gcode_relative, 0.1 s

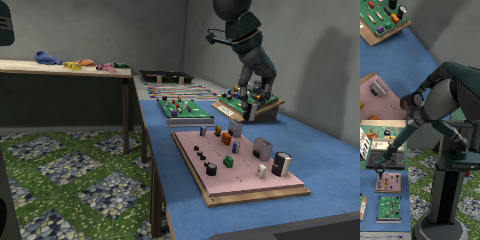R 61 -615 927, -7 6 -100, 7 -100 -7, 13, tips 15 26 124, 16 66 125, 6 43 66. Base. Camera -373 -308 1044, 91 -26 -33, -25 -97 8

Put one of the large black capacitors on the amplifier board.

G91 G1 X0.4 Y1.5 Z1.5 A2.9 B-3.2 C-6.7 S0.0
M100 (middle) 0.0 0.0 -1.4
